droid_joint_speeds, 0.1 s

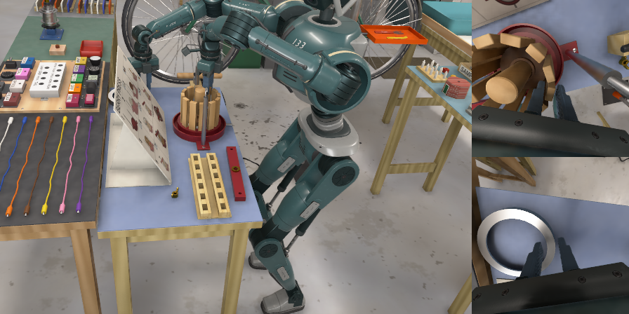R joints 93 42 -114 66 -79 71 -88, 564 -340 43, 0 0 -100, -95 -32 0, 28. L joints 114 -17 -113 83 118 -65 58, 345 -154 129, 0 0 -100, -51 -86 0, 21. Torso joints 388. Base. Camera 598 1236 872, -22 -78 -59, -98 20 9

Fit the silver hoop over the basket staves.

[-0.09, -0.03, 0.00, -0.05, -0.02, -0.07, -0.01, 0.75, 0.23, 0.24, 0.28, 0.19, 0.09, -0.26, -0.16, 0.60, 0.000, 0.000, 0.000, 0.00]
